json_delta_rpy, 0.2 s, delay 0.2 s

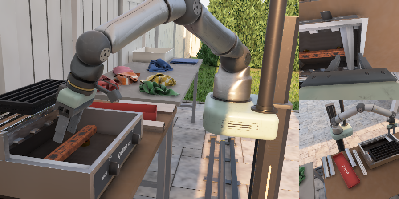R 457 597 160, 34 -1 -94, 2 100 0, 58. Camera 111 1259 441, 20 -95 -26, -98 -21 3

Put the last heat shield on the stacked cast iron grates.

{"arm": {"position": {"x": 30.9, "y": -0.5, "z": -21.2}, "rotation": {"roll": 0.0, "pitch": -0.2, "yaw": 0.2}}}
